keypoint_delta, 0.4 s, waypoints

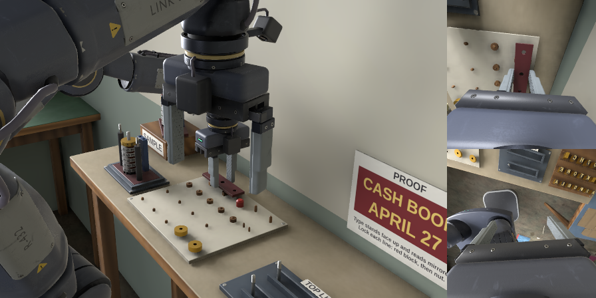R -9 268 555, 0 100 0, 78 0 -62, 110. L 0 543 1061, 0 100 0, 83 0 55, 32. Camera 567, 0 41 91, 100 0 0

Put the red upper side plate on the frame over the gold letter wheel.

R499500500501500500501500500 L374408541474500483525500517
